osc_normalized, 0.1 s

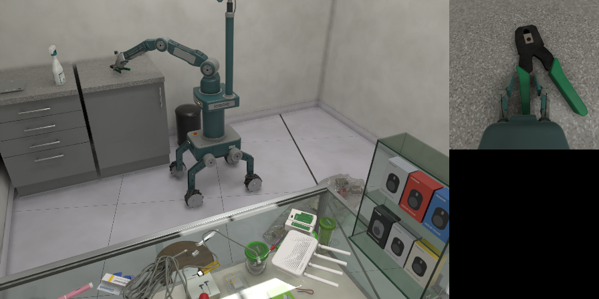R 588 -567 -30, 20 -77 -61, -97 -24 0, 34. Base. Camera 872 2267 937, -33 -78 -53, -92 39 0

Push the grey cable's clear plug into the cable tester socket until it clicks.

[-0.007, 0.026, 0.061, 0.000, 0.000, 0.000, 0.02, 0.000, 0.000, 0.000]
